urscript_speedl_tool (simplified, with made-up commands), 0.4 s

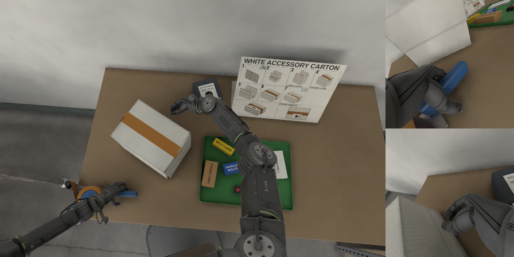R -91 935 398, -83 42 -36, -13 49 86, 12, tips 13 27 105, 18 51 105, 3 51 105, -11 52 102, -23 54 92. L -311 1051 48, 24 96 -11, -41 0 -91, 54, tips 13 -6 105, 17 -73 106, 3 -73 105, -10 -74 102, -23 -75 92. Base. Camera 1066, 0 95 32, 100 0 0

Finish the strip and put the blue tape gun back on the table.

right: speedl(in_tool([0.000, 0.000, 0.000, 0.00, 0.00, 0.00]), a=5)
right: rq_move(217)
right: set_thumb([0.000, 0.000, 0.000])
right: set_index([0.000, 0.000, 0.000])
right: set_middle([0.000, 0.000, 0.000])
right: set_ring([0.000, 0.000, 0.000])
right: set_little([0.000, 0.000, 0.000])
left: speedl(in_tool([0.026, 0.000, -0.093, 0.00, 0.00, 0.00]), a=5)
left: rq_move(84)
left: set_thumb([0.000, 0.000, 0.000])
left: set_index([0.000, 0.000, 0.000])
left: set_middle([0.000, 0.000, 0.000])
left: set_ring([-0.001, 0.003, 0.001])
left: set_little([0.000, 0.000, 0.000])
set_base([0.000, 0.000, 0.000])
